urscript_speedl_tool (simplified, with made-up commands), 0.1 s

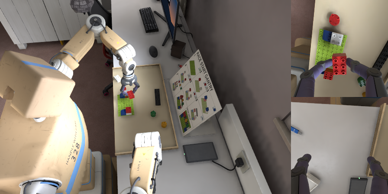R 19 957 301, 0 100 0, -12 0 99, 126, tips 0 -74 146, 0 74 147. L -96 1010 788, 0 100 -1, 92 1 38, 25, tips 0 21 145, 0 -20 145. Base. Camera 1110, 0 80 60, 100 1 0

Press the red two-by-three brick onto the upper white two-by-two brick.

right: speedl(in_tool([0.000, 0.000, 0.000, 0.00, 0.00, 0.00]), a=5)
right: rq_move(0)
right: set_thumb([0.000, 0.000, 0.000])
right: set_index([0.000, 0.000, 0.000])
left: speedl(in_tool([0.123, -0.022, 0.023, -0.03, 0.00, 0.67]), a=5)
left: rq_move(235)
left: set_thumb([0.000, 0.000, 0.000])
left: set_index([0.000, 0.000, 0.000])
set_base([0.000, 0.000, 0.00])
